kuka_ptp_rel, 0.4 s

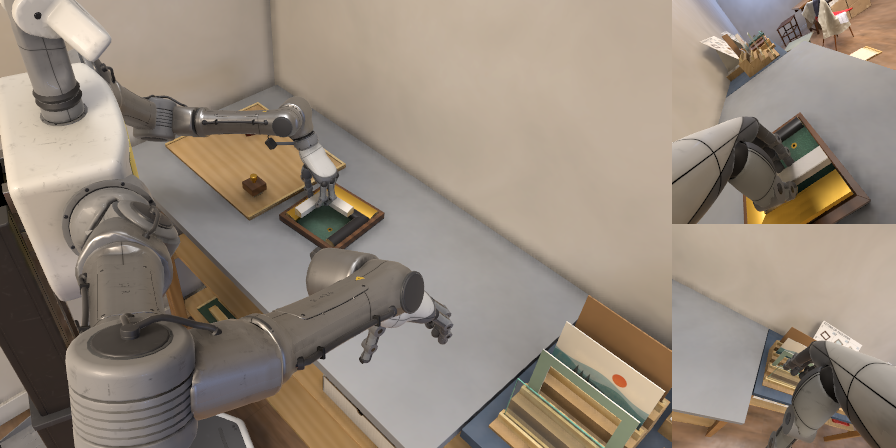R joints 46 121 -57 129 -96 37 -142, 428 -420 377, 0 0 -100, 100 0 0, 104, tips 9 -10 133, 25 112 135, 6 113 135, -11 113 131. L joints 21 40 -28 102 62 -72 -32, 575 251 71, -4 9 -99, -39 91 10, 19, tips 15 -31 134, 26 -66 135, 7 -67 135, -11 -47 60. Torso joints 916. Base. Camera 80 -916 1194, 31 65 -69, 91 -42 1

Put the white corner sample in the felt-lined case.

R: PTP_REL {A1 -0.01, A2 -0.06, A3 0.02, A4 -0.05, A5 0.01, A6 0.04, A7 -0.02}
L: PTP_REL {A1 -0.05, A2 -0.19, A3 -0.18, A4 -0.62, A5 -0.08, A6 0.40, A7 -0.45}
L: GRIP(4.0)
